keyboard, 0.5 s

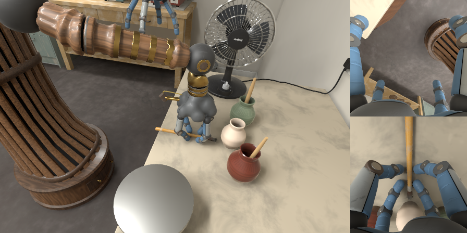R 89 507 479, 5 100 -2, 85 -3 52, 35, tips 0 -27 179, 28 0 179, 0 27 179, -27 0 179. L -89 269 868, 0 100 0, -24 0 -97, 195, tips 0 110 179, 110 0 179, 0 -110 179, -110 0 179. Camera 526, 3 66 75, 100 -4 0

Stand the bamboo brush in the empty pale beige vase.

R> x19 thumb 0 8 0 index -8 0 0 middle 0 -9 0 ring 9 0 0
